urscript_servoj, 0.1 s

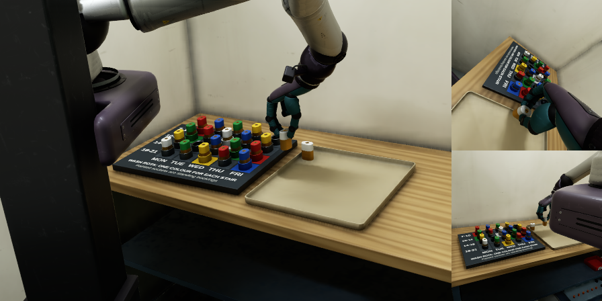R joints 83 80 53 82 -26 50 -97, 436 -284 124, 0 0 -100, 51 86 0, 14, tips 15 33 123, 24 63 125, 6 63 125, -10 41 58, -21 40 53. Torso joints 913. Camera -842 -457 629, 90 22 -39, 20 -98 -9
servoj([1.4401, 1.3949, 0.9236, 1.4367, -0.4530, 0.8808, -1.6928])
rq_move(217)
set_thumb([0.015, 0.033, 0.123])
set_index([0.024, 0.063, 0.125])
set_middle([0.006, 0.063, 0.125])
set_ring([-0.010, 0.041, 0.058])
set_little([-0.021, 0.040, 0.053])
set_torso([0.913])

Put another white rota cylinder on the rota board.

servoj([1.2725, 1.4312, 0.9438, 1.2780, -0.4402, 0.9534, -1.6794])
rq_move(255)
set_thumb([0.017, 0.050, 0.118])
set_index([0.023, 0.055, 0.122])
set_middle([0.006, 0.054, 0.121])
set_ring([-0.010, 0.042, 0.056])
set_little([-0.021, 0.040, 0.052])
